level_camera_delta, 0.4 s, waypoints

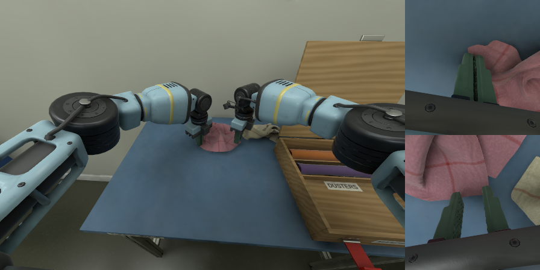R 160 417 440, 2 100 0, 58 -1 82, 25. L -14 435 433, 0 100 0, 70 0 71, 2. Base. Head 5 42. Camera 449, 0 67 74, 100 0 0

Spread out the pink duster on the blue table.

R500503500500514500500 L500502500500500500504 E500500
